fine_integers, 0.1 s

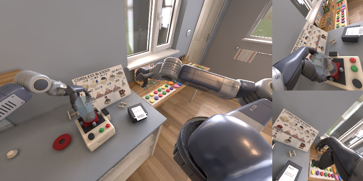R 483 -323 331, 33 -2 -94, 94 -10 33, 38, tips 15 20 124, 24 74 126, 6 74 125, -10 40 66, -22 39 60. L 578 1 263, 0 1 -100, -68 73 1, 85, tips 16 3 124, 24 -98 125, 6 -98 125, -10 -40 61, -21 -40 55. Base. Head -33 39. Camera 106 -47 654, 65 -42 -64, -54 -84 0
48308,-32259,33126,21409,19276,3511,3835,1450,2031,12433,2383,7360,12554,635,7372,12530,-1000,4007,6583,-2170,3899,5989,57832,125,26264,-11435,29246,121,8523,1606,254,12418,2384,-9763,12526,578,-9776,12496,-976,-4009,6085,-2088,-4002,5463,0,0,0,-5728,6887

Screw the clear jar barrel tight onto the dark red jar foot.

48279,-32256,33148,21404,19272,3503,3825,1466,2039,12435,2381,7407,12519,640,7387,12509,-1000,4005,6590,-2148,3902,5998,57863,125,26296,-5734,30910,78,7048,1557,-1147,12513,2304,-9015,12634,601,-9146,12509,-977,-4058,5820,-2085,-3969,5333,6,-4,-1,-5724,6887
